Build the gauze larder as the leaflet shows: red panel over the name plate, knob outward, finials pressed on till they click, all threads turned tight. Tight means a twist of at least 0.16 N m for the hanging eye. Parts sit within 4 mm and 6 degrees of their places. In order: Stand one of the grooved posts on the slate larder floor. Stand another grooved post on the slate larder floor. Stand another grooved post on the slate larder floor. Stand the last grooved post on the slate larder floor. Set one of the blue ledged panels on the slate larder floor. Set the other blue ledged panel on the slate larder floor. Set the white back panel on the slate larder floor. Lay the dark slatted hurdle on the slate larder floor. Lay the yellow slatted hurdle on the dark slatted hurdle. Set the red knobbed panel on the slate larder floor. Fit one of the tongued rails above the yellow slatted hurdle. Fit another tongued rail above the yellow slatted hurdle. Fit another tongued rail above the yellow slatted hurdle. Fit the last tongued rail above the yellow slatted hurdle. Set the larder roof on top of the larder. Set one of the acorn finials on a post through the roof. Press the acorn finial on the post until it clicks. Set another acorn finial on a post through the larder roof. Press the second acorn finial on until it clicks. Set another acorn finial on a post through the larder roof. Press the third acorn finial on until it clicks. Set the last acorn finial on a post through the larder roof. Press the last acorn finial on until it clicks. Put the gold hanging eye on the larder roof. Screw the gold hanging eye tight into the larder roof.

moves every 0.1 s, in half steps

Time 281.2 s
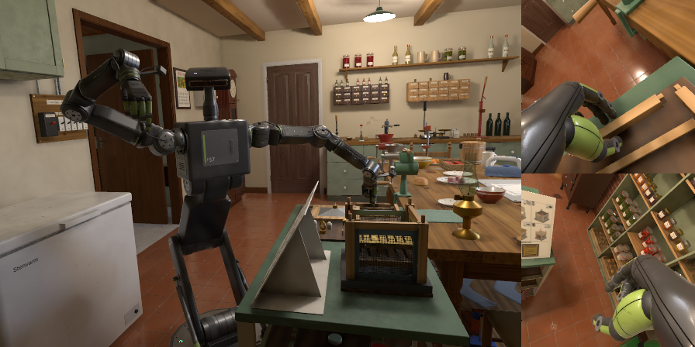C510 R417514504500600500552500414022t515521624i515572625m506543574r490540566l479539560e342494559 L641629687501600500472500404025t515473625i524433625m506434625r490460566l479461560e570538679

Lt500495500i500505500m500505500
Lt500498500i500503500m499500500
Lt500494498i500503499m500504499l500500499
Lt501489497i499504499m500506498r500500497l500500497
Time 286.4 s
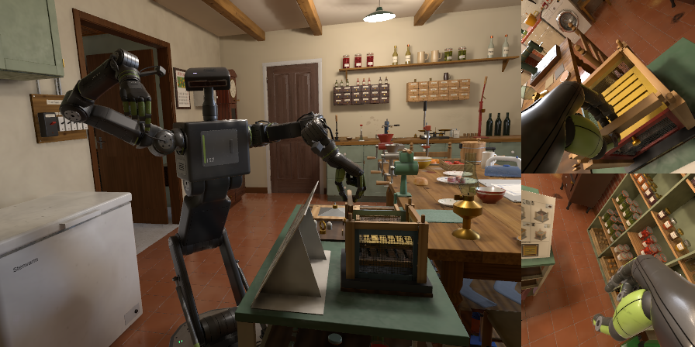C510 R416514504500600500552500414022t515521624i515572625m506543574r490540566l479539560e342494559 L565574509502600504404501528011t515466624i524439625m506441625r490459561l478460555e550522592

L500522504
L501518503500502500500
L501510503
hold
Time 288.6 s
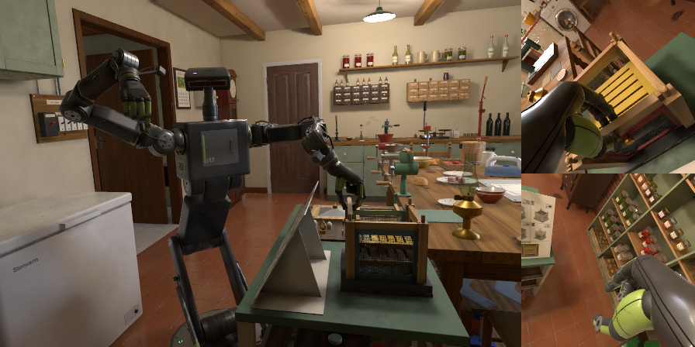C510 R416514504500600500552500414022t515521624i515572625m506543574r490540566l479539560e342495559 L564580509502600505404501528011t515466624i524439625m506441625r490459561l478460555e550526591

L501502503
L501504503
L501506503
L501504503
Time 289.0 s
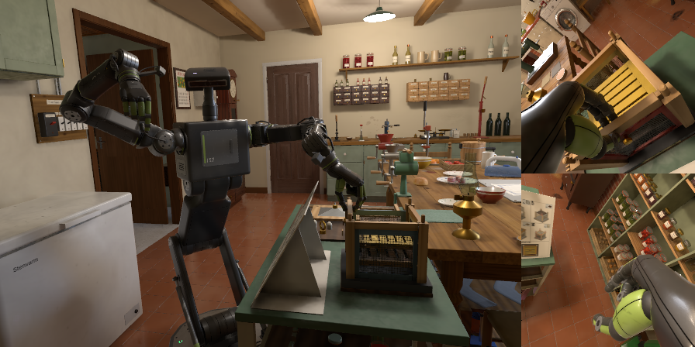C510 R416514504500600500552500414022t515521624i515572625m506543574r490540566l479539560e342495559 L565582509502600505404500528011t515466624i524439625m506441625r490459561l478460555e550526591

L500502504
hold
hold
L501498503
hold
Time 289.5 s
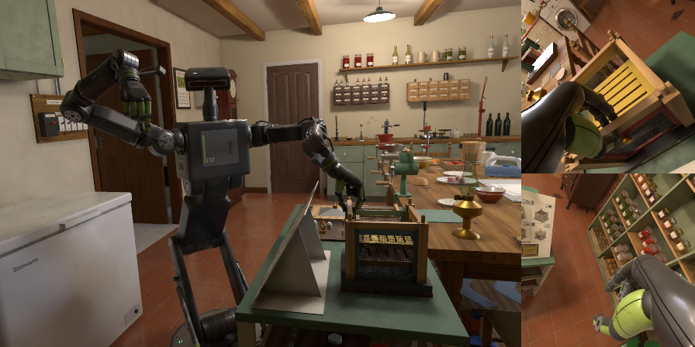C510 R416514504500600500552500414022t515521624i515572625m506543574r490540566l479539560e342495559 L564582509502600505404501528011t515466624i524439625m506441625r490459561l478460555e550527591

L500504504496500500500
L499512506494500499500
L499516506492500498500
L500514504492502498500
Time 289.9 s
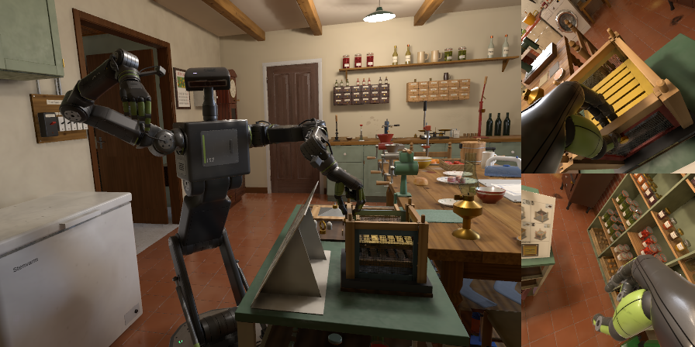C510 R416514504500600500552500414022t515521624i515572625m506543574r490540566l479539560e342495559 L564585510503600500404503528011t515466624i524439625m506441625r490459561l478460555e552528593

L500508504e504498505
hold
hold
hold
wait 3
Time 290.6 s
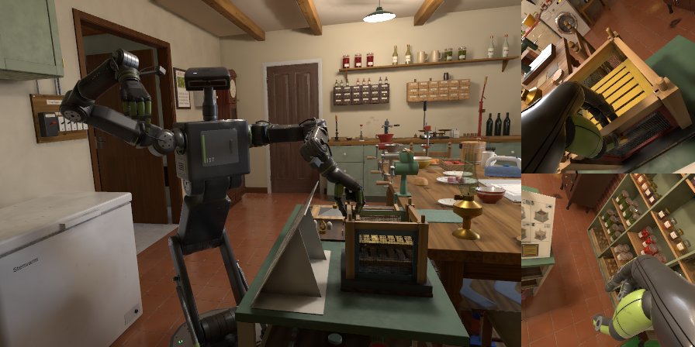C510 R416514504500600500552500414022t515521624i515572625m506543574r490540566l479539560e342494559 L564585510503600499404503529011t515466624i524439625m506441625r490459561l478460555e553528594

L503500504
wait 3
Lt500498500m500501500
Lt500501500i500501500m500501500
Lt500502500i500498500m500498500
Lt500504500i500495500m500496500
Lt500508500i500491500m500489500r500500501l500500501
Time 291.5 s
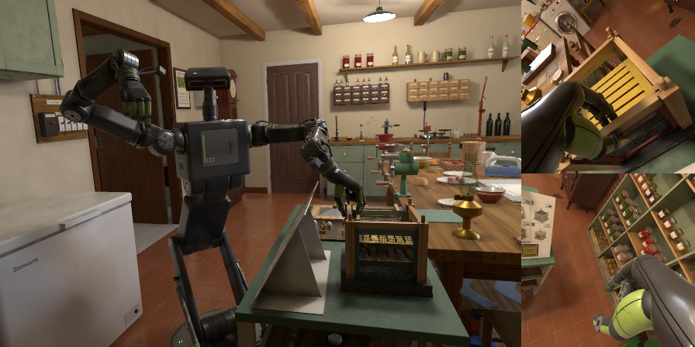C510 R416514504500600500552500414022t515521624i515572625m506543574r490540566l479539560e342494559 L564586510503600499404503529017t515470624i524436625m506438626r490459561l478460555e553528594

Li500493500m500491500r500501503l500500502
hold
Lr500501503l500500502
Lr500500502
Lr500500502
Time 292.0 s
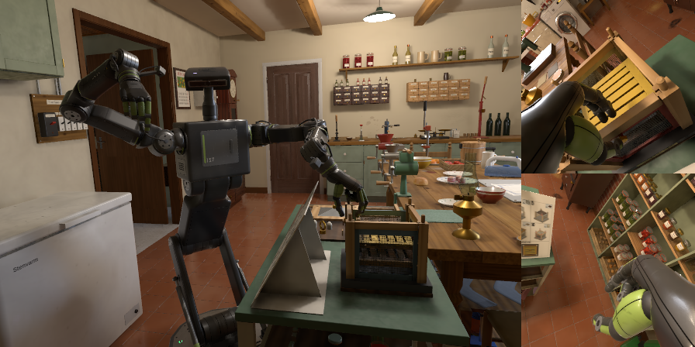C510 R416514504500600500552500414022t515521624i515572625m506543574r490540566l479539560e342494559 L564586510503600499404503529030t515476624i524431625m506430626r490460564l478460557e553528594

Ll501500501
Lr500500501
hold
Ll500501501
hold
L501482503
L501454503
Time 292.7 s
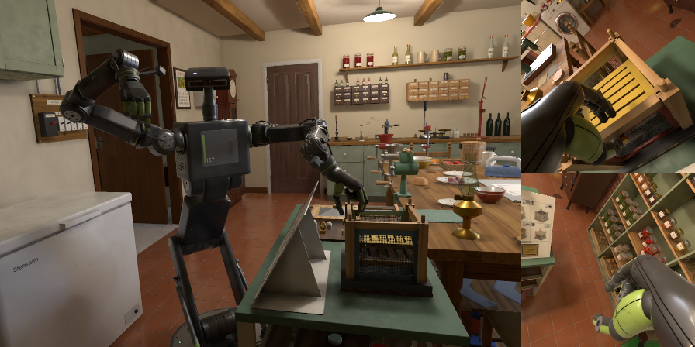C510 R416514504500600500552500414022t515521624i515572625m506543574r490540566l479539560e341494559 L565583510503600499404503529030t515476624i524431625m506430626r490460566l478461559e553527594

L511444513
L531460532503498499500
L559486556
L582510575504500500500e551496566
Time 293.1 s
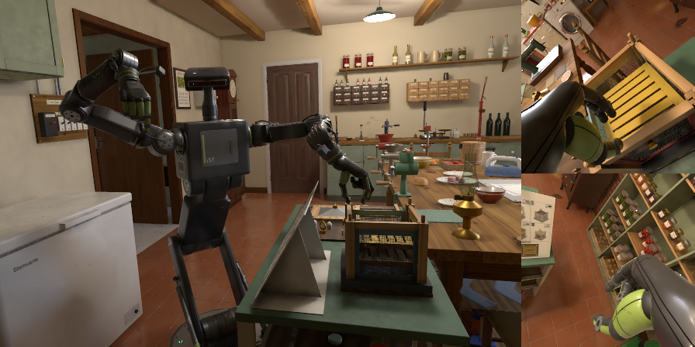C510 R416514504500600500552500414022t515521624i515572625m506543574r490540566l479539560e342494559 L573577517504600501404504528031t515476624i524431625m506430626r490460566l478461559e558524599

L595526589507500499500
L595532594507500499500
L595532594507500499500
L596530592507498499500e535512575
